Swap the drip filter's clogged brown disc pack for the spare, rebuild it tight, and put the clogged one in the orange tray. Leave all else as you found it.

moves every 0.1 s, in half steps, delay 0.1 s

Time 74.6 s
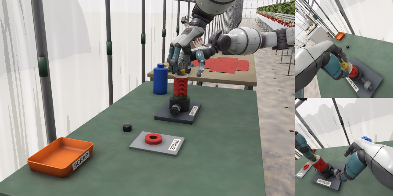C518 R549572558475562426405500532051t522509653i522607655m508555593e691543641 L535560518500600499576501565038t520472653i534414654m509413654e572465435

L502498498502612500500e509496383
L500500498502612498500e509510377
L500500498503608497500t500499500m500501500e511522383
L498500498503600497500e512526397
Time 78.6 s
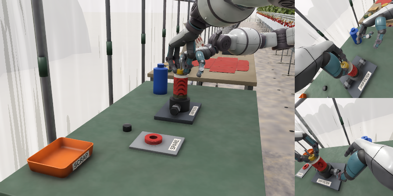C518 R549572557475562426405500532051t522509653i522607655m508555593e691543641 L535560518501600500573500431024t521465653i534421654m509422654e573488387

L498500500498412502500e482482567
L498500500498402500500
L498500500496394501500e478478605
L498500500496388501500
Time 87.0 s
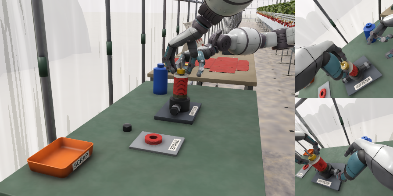C518 R549572557475562426405500532051t522509653i522607655m508555593e691543641 L535560518500600498587499450040t521473653i533413654m509412655e575466400

L498498500503564497500
L500498500503562497500
L498500500502560498500e492554465
L498500500502558498500e484584467
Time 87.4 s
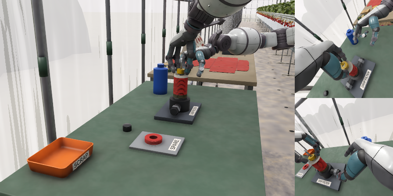C518 R549572558475562426405500532051t522509653i522607655m508555593e691543641 L535560518499600499554499416040t521473653i533413654m509412655e576469392

L498500500503556497500e481604471
L498500500503558497500e480612484
Re500500500 L500500500502564498500e480606500
L500500500501570496500
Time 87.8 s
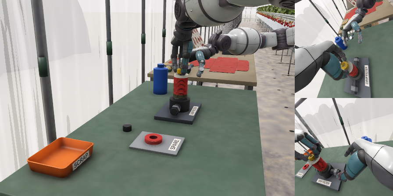C518 R549572557475562426405500532051t522509653i522607655m508555593e691543641 L535560518499600499515500401040t521473653i533413654m509412655e573488386

L500502502499574496500
L500500502500582498500e477544561
L500500502500590498500i500499501m500501500
L498498502501584496500t500497501i500502501m500504500e479526579
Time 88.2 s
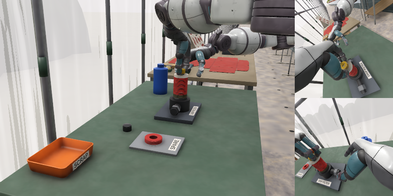C518 R549572557475562426405500532051t522509653i522607655m508555593e691543641 L535560518499600500459499409040t521473653i533413654m509412655e569502393

L500502502499566496500t500493501i500506501m500507500
L500498502498540498500t500490501i500510500m500510500
Lt500489500i500511500m500511500
L500500500498504498500t500500499i500505499m500502499
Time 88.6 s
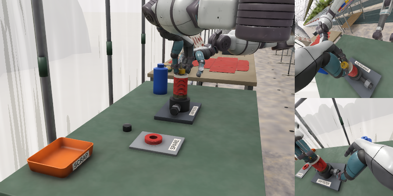C518 R549572558475562426405500532051t522509653i522607655m508555593e691543641 L535560518500600500427500431029t521467654i534418655m509419655e565506406

L500500500t501488496i499507497m500504497
L500502500500500500500t502477493i498510496m500509495
Lt503469490i498514496m500512495
Li498514496
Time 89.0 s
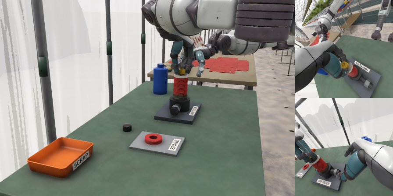C518 R549572557475562426405500532051t522509653i522607655m508555593e691543641 L535560518500600500426500433025t521466653i534420655m509421654e565506407

L500498500500490500500m499513495
L502498500500474500500
L502496500500450500500e513484446
L502498500498424500500
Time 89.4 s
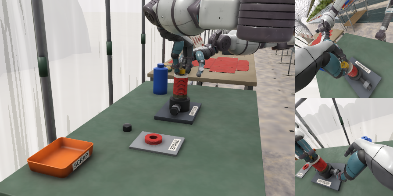C518 R549572558475562426405500532051t522509653i522607655m508555593e691543641 L535560518500600500435500424024t521465653i534421655m508421654e566506405

L502498500500412502500e525462419
L502498500502416502500
L500498500502422502500
L500498500500426502500e520444463
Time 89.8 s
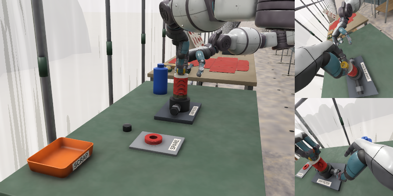C518 R549572557475562426405500532051t522509653i522607655m508555593e691543641 L535560518500600499489499401024t521465653i534421655m508421654e570499391

L500498500500432502500
L500498500500436502500
L500498500500438502500
L500498500500436502500e502490500
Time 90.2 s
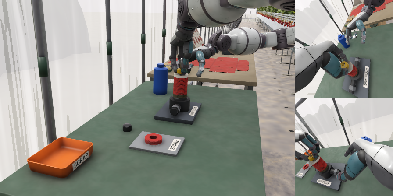C518 R549572557475562426405500532051t522509653i522607655m508555593e691543641 L535560518500600500537499407024t521465653i534421655m508421654e573489385

L500498500500432502500e495510507
L498498500500430502500
L498498500498426502500
L498498500498416500500t504471491i497515495m500512495
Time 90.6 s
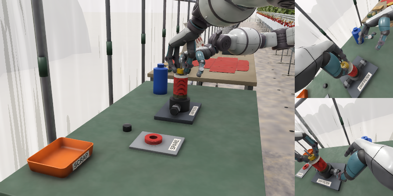C518 R549572557475562426405500532051t522509653i522607655m508555593e691543641 L535560518500600500577500436024t521465653i535421655m508421654e573488387

L498498500498408500500e481480578
L498498500498398500500
L498496500498390502500e479480615
L498496500496388501500e482484621
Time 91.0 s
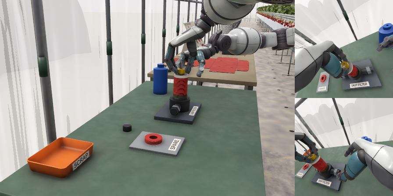C518 R549572557475562426405500532051t522509653i522607655m508555593e691543641 L535560518501600501599499490024t522466653i534421655m509422654e569485401

L498496500496388501500e488484621
L500496502496388501500e502456627
L500496500496388501500e520416635
L498496500496386499500e531410630
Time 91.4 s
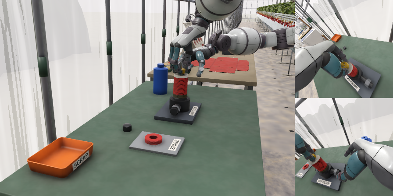C518 R549572557475562426405500532051t522509653i522607655m508555593e691543641 L535560518500600501569499572024t521466653i534422655m509422654e567480424

L498494500496390499500e528442608
L498494500498412498500e521468577
L498494498500440498500
L498492498500468500500
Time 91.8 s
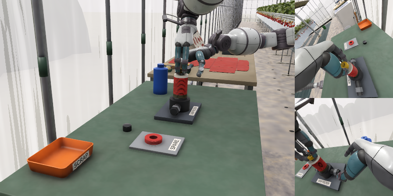C518 R549572558475562426405500532051t522509653i522607655m508555593e691543641 L535559518499600500506500600024t521466653i534421655m509422654e572468446

L500492498
L500492500
hold
hold
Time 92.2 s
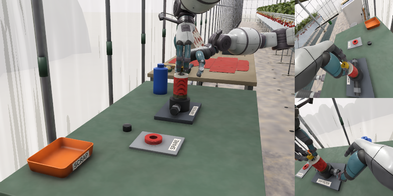C518 R549572558475562426405500532051t522509653i522607655m508555593e691543641 L535558518499600500497500600024t521466653i534421655m509422654e572467448

hold
L498486498
L498468498
L500454500
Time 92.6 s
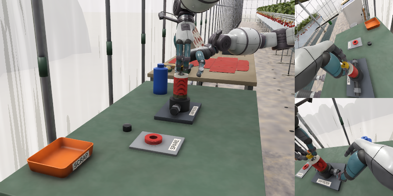C518 R549572558475562426405500532051t522509653i522607655m508555593e691543641 L535556518499600500497500600024t522466653i534421655m509422654e572467448

L502450500e510472500
L502446500e512468499
L500446500500502498500
L494454493500508498500
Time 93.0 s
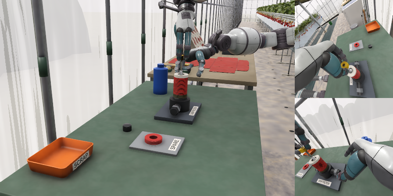C518 R549572557475562426405500532051t522509653i522607655m508555593e691543641 L535546518499600500497500600024t522465653i534421655m509422654e574461447

L486464485500516498500
L477482472500524500500
R499500496 L472494465500532500500
R494504483 L469502462500536500500e502488452
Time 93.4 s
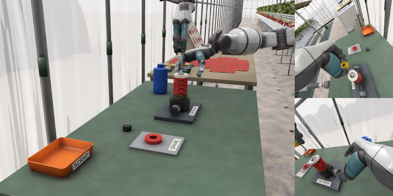C518 R549572558475562426405500532051t522509653i522607655m508555593e691543641 L532539515500600499508501600024t522465653i534421655m509422654e576458442

R489508468 L469506462500536500500e501490451
R483514453 L472514465500536500500e499496451
R479516441 L473522469500538500500e497502451
R477518435 L475532473500538500500e497506451
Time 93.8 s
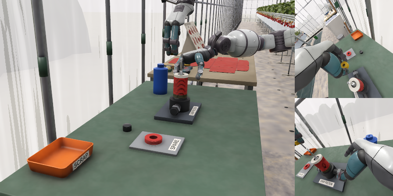C518 R546574550475562425405500532051t522509653i522607655m508555593e687546639 L525541506500600499537501593024t522465653i534421655m509422654e576456432

R477516435 L478538474502536500500e496510454
R479518435 L482542475502536502500e495514450
R480516437 L482542475500538502500e490530445
R482514447498500500500 L480542476500538500500e486546438
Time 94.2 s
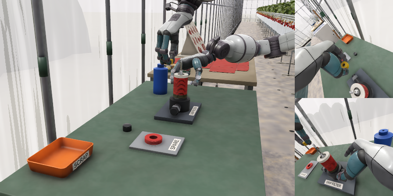C518 R542578536475562425405500532051t522509653i522607655m508555593e677553633 L521548501500600499561500579024t522465653i534421655m509422654e575458422

R485512458 L480544476502536500500
R491508479 L480542476502536500500
L482542475500538500500e496538437
R502498502 L481540478500538502500e494552436
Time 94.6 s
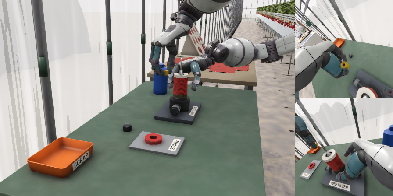C518 R539580529475561425405500532051t522509653i522607655m508555593e671558629 L516558496501600499580500559024t522465653i534421655m509422654e573466410

L480542476502536502500
L480542476502536500500
L480542476502536500500
L480542476502536500500
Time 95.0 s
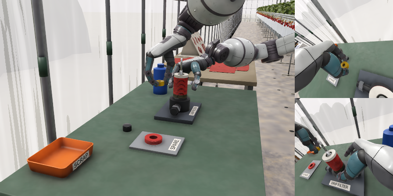C518 R539579529475561425405500532051t522509653i522607655m508555593e671558629 L512566491500600499594500535024t522465653i534421655m509422654e572475398

L480542476502538500500e509528449
L480542476502538500500e510526453
L480542476502536500500e510526455
L480542474502536500500e512524454
